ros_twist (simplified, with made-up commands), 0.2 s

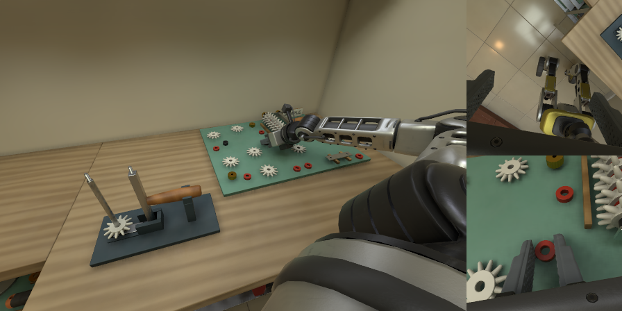R 434 -589 888, 76 -19 -62, -25 -97 -1, 23. L 365 233 1301, 0 0 -100, 0 -100 0, 110. Base. Head -46 37. Camera 101 -62 1270, 56 -57 -60, -72 -70 0

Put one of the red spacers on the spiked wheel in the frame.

right_twist: {linear: {x: 0.000, y: 0.000, z: 0.000}, angular: {x: 0.00, y: 0.00, z: 0.00}}
right_gripper: {position: 0.015}
left_twist: {linear: {x: 0.000, y: 0.000, z: 0.000}, angular: {x: 0.00, y: 0.00, z: 0.00}}
left_gripper: {position: 0.110}
cmd_vel: {linear: {x: 0.000, y: 0.000}, angular: {z: 0.00}}
head: {pan: 0.00, tilt: 0.00}
